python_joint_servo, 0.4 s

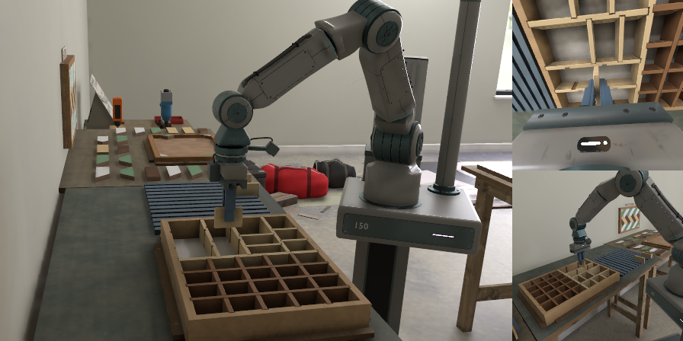R joints 15 36 -35 98 24 54 3, 460 -341 101, -1 0 -100, 89 46 -1, 8. Torso joints 487. Base. Camera 1538 -55 502, -94 -20 -26, -22 97 5
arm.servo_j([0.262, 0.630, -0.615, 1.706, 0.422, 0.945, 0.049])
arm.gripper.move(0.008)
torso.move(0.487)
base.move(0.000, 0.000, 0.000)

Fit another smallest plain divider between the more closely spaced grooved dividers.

arm.servo_j([0.261, 0.676, -0.592, 1.672, 0.444, 0.929, 0.066])
arm.gripper.move(0.000)
